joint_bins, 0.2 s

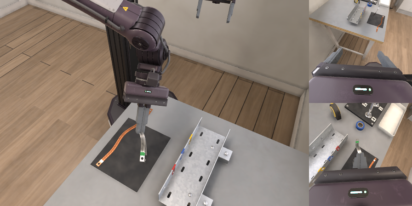R joints 34 76 -60 101 -62 -56 -32, 427 -518 183, 24 -59 -77, -72 -64 26, 0. L joints 1 62 -40 130 -31 -13 -137, 340 50 230, 28 -73 -62, -92 -38 3, 110. Torso joints 899. Camera 674 -780 698, -40 52 -75, 80 60 0

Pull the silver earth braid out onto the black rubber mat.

121 107 126 106 124 117 148 0 128 128 128 128 128 128 128 255 128
